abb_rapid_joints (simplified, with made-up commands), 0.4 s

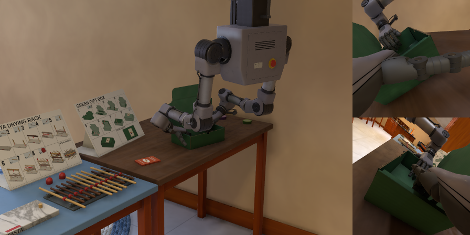R joints 8 -2 88 50 -96 -87, 411 -91 829, -2 27 -96, -4 96 27, 0, tips 51 105 76, 20 36 104, 5 36 107, -11 44 115, -27 39 98. L joints 5 -2 88 49 -91 -86, 398 108 802, -2 -23 -97, -5 97 -23, 93, tips 115 2 63, 26 -103 125, 5 -109 125, -16 -107 122, -39 -101 104. Torso joints 551. Base. Camera -1662 1582 1707, 79 -55 -28, -57 -82 0
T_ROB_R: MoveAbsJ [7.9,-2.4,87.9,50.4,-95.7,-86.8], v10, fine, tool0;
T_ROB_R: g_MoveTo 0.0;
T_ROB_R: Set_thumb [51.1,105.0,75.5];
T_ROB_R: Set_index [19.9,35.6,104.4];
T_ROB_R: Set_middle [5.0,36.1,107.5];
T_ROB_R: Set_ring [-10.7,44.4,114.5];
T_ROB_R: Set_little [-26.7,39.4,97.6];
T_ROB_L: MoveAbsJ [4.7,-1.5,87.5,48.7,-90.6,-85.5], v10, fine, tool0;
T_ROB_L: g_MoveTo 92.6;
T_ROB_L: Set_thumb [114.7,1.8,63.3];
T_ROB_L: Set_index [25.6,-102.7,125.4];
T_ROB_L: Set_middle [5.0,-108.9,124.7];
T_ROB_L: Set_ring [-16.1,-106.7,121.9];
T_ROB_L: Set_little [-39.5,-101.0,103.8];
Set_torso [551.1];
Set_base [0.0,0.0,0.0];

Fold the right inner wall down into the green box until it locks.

T_ROB_R: MoveAbsJ [7.7,-2.4,88.3,50.2,-95.8,-86.6], v10, fine, tool0;
T_ROB_R: Set_thumb [50.4,105.0,75.5];
T_ROB_R: Set_index [19.8,27.3,94.6];
T_ROB_R: Set_middle [5.0,30.6,101.0];
T_ROB_R: Set_ring [-11.0,44.2,114.4];
T_ROB_R: Set_little [-27.0,39.2,97.5];
T_ROB_L: MoveAbsJ [4.6,-1.6,87.8,48.6,-90.7,-85.4], v10, fine, tool0;
T_ROB_L: g_MoveTo 92.3;
T_ROB_L: Set_thumb [114.6,1.0,63.6];
T_ROB_L: Set_index [25.7,-105.9,124.3];
T_ROB_L: Set_middle [5.0,-107.9,125.2];
T_ROB_L: Set_ring [-16.4,-105.8,121.6];
T_ROB_L: Set_little [-39.6,-101.3,103.4];
Set_base [0.1,0.1,0.0];
